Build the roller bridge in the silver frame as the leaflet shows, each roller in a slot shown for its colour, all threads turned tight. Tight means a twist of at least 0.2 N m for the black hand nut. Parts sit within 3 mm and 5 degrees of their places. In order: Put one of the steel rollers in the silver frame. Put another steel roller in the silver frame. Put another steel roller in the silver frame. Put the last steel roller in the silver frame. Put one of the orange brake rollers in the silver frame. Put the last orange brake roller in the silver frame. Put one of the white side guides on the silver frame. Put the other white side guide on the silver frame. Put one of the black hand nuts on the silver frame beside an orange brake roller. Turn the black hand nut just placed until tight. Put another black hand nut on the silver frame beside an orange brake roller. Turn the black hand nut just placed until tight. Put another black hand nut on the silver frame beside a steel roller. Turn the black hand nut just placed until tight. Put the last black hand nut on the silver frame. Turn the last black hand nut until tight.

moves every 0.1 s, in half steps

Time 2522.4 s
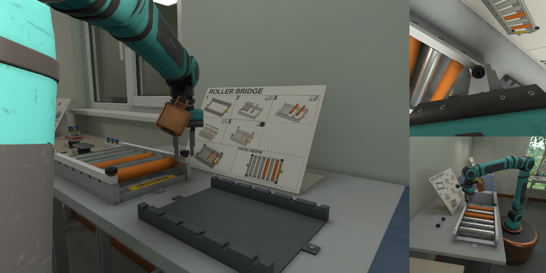C510 R484546436501600500600499507033

R502498499499478502500
R501498498500436500500
R501498498500396500500
R499496498500374500500
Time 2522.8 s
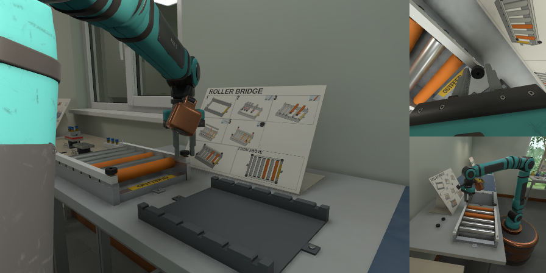C510 R484547436500600500593500536033

R501496498500368500500
R501498498500366500500
R501498498500364500500
R501498498500364500500
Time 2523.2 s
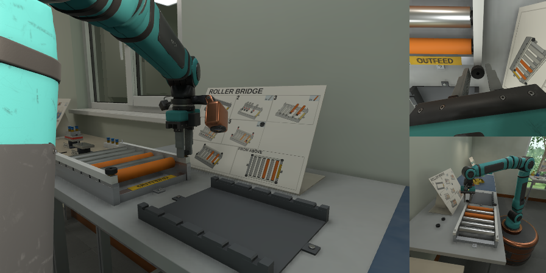C510 R484546436500600500539500592033

R501498498500366500500
R501498498500366500500
R499498498502366501500
R499496498502366501500
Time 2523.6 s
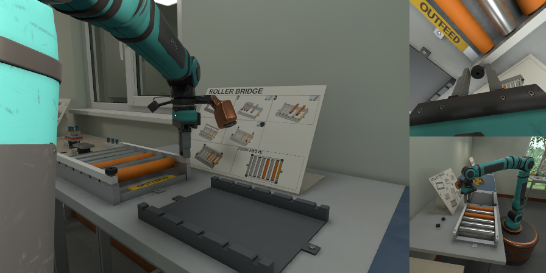C510 R484547436500600499460501592033

R501496498502366501500
R501496498500366500500
R501498498500366500500
R501498498500366500500
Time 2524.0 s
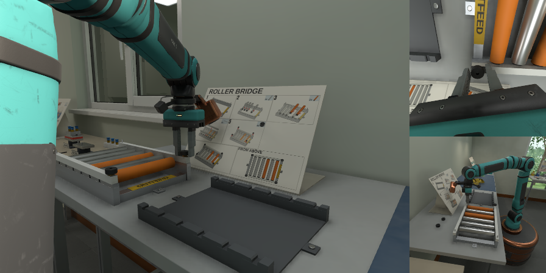C510 R484546436500600499406501535033

R501498498502366501500
R501498496502366501500
R501498496500366500500
R501498496500366500500
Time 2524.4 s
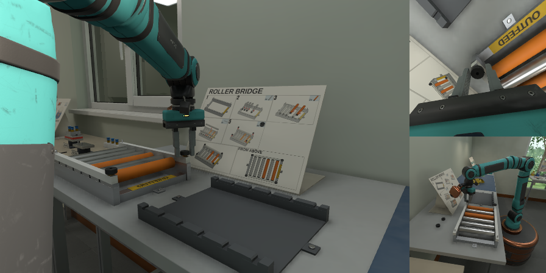C510 R484546436501600500410501456033

R501498498500366500500
R501496498499366502500
R501496498498366501500
R501498498498366499500
